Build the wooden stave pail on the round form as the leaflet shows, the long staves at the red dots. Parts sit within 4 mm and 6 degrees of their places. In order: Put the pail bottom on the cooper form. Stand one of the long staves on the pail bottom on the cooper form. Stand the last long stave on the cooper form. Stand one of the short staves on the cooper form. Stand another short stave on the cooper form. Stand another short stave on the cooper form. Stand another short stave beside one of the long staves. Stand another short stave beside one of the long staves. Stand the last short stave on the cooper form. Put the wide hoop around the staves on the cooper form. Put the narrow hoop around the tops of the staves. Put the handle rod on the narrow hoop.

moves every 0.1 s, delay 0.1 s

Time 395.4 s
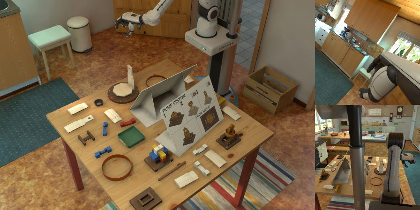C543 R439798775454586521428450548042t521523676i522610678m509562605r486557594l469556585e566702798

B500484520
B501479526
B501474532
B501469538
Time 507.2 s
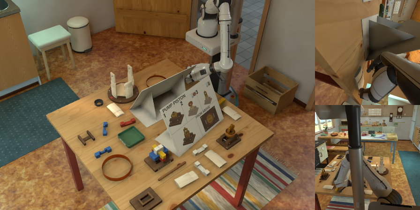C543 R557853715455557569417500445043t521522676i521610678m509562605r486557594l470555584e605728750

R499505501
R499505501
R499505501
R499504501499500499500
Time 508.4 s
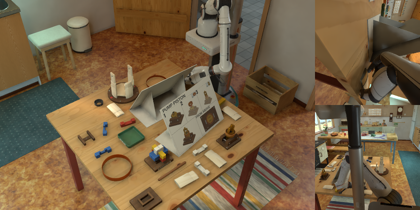C543 R556859714455558568417500445043t520522676i521611678m509562605r486557594l470555584e605731747

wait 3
R499500502
R499501502t501503500i500498500
Rt501509500i500492500
Rt501513500i500488500
R500500501i501488500
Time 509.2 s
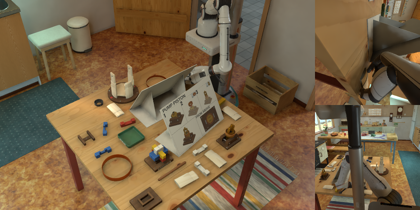C543 R556859714455558568417500445040t520524676i521609678m509562605r486557594l470555584e605731747

Rt502509499i502491499m500500498r500501498l501500499
Rt503520496i503480496m500500495r500500496l501501496
Rt504530492i504470492r500500496
Rm500500495r500500496l501501496
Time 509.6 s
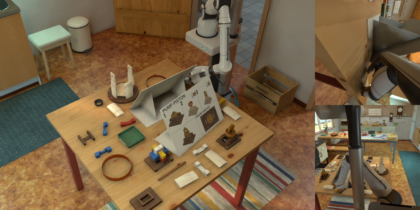C543 R556859714455558568417500445031t520530676i521604678m509562602r486557591l470556582e605731747

Rt504532492i505467491m500500496r500500496l501501497
Rm500500496r500500496l501501497
Rm500500496r500501496l500501497
R500500501m500500496r500501496l500500497
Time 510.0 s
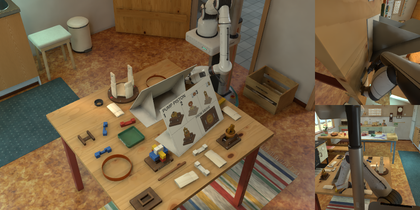C543 R556859714455558568417500445031t520531676i521604678m509562597r486557586l470557578e605731747

R500496501m500500496r500501496l500501497
R501490503m500500496r499501496l500501497
R504479508500500499500
R505468515501501497500m500501497r499502498l500501498
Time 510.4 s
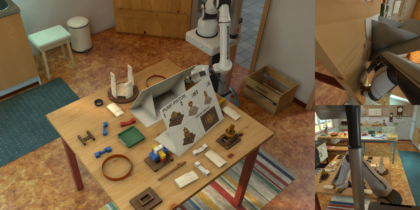C543 R556856715455558568417500445031t521530676i522603678m509562591r486558581l470559574e605729749

R503458522501503492500
R496454526501506487500
R483455523499509482500m500501500r500502499
R469459517498511478500
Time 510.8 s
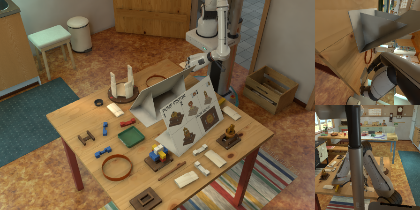C543 R557839725468564570415513449031t521530676i523603678m509563589r486560580l469559572e602714764

R456466509495512476500
R448474501492511477500
R439477496488508479500
R435480495486507483500
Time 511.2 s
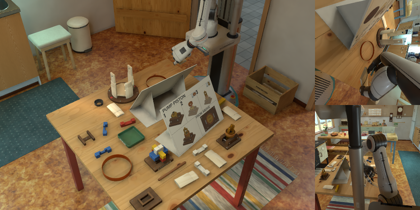C543 R539826727504575566417539460032t521530676i523603678m509564589r486561580l469559572e588703781

R431482496484506486500
R427483497482505489500
R427485500481504493500
R427487502481503496500
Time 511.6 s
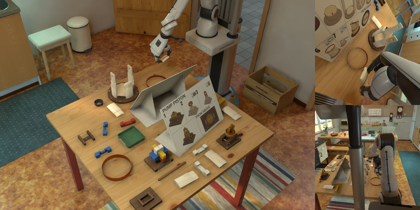C543 R509819724526585545423547456032t521530676i523603678m509564589r486561580l469559572e574703787

R426490504481503498500
R426492505481503499500
R428495504480503500500
R429499503480503501500
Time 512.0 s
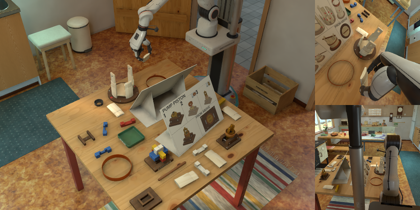C543 R477815724532593519424537447032t521530676i523603678m509564589r486561580l469559572e560708790

R432504499480503502500
R436508494480504502500
R441514486479503501500
R450519477478502501500
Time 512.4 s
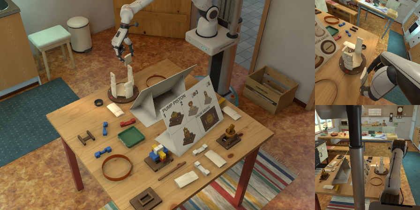C543 R447817721532594491422521442032t521530676i523603678m509564589r486561580l469559572e542719792

R462525468478502500500
R472528461479502498500
R484528462483501498500
R494526467486500498500
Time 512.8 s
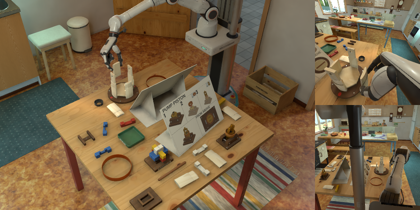C543 R430827706534587464422505438032t521530676i523603678m509564589r486561580l469559572e525740790

R500520478491501499500
R503514489
R504507494498501500500
hold
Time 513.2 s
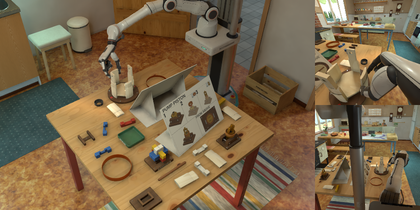C543 R429834698536582456422500438032t521530676i523603678m509564589r486561580l469559572e520751788

hold
hold
hold
hold
R502500500
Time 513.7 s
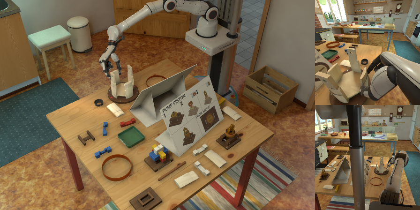C543 R429835697535582455421500438032t521530676i523603678m509564589r486561580l469559572e520752787

R503501499499499501500
R504502498499498501500
R504502498
R503503498500499500500
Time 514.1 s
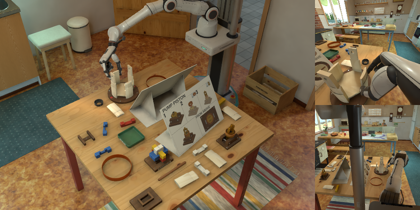C543 R430836696536582455423499437032t521530676i523603678m509564589r486561580l469559572e520752787

R502504500
R501505501
R500505501
R501499500t503532492i502469492
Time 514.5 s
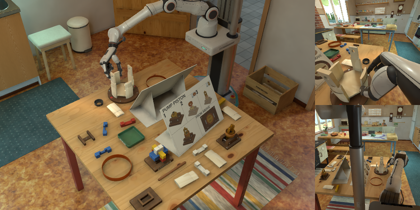C543 R431837696536582455423499436032t522530676i523603678m509564589r486561580l469559572e520753787

hold
hold
R501499501
hold
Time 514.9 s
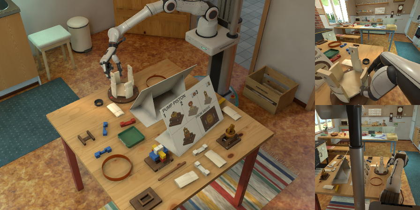C543 R431837696536582455423499436032t522530677i520603678m509564589r486561580l469559572e520753787

hold
R501500501t501520496i503481496
Rt500503500i500497500
Rt500499500i500501500
R501500501500500500500t500499500i500502500
Rt500499500i500502500
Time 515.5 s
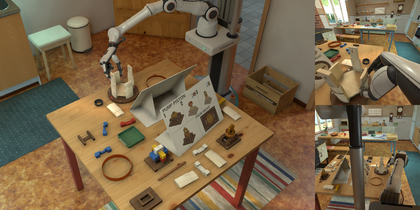C543 R431837696536582455423499436034t522528677i520604678m509564589r486561580l469559572e520753787

Rt500498500i500502500
Rt500493500i500507500m500499505r500498503l501498503
Ri501506500m500498510r500496505l500498505
R501498500t499495500m500498511r500497509l501496505
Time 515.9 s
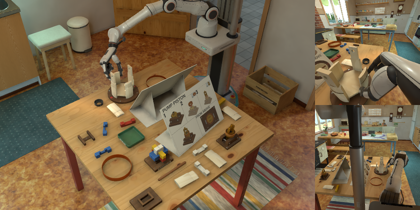C543 R431837696536582455423499436039t522526677i520607678m509563590r486561580l469559573e520753787

Rm500500509r500500506l501498506
Rt499500500m500500506r500500504l501500505
Rr500500503l501500505
Rr500500503
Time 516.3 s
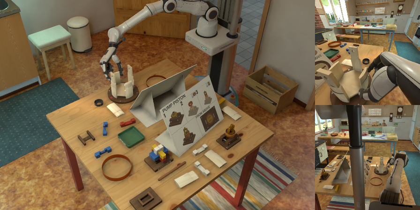C543 R431837696536582455423499436045t521521677i521611678m509562603r486558589l470556580e520753787

Rm500500501r500500503l500500502
R500499501r500500503l500500502
R500499502501500501500r500499502
R498499503504501503500
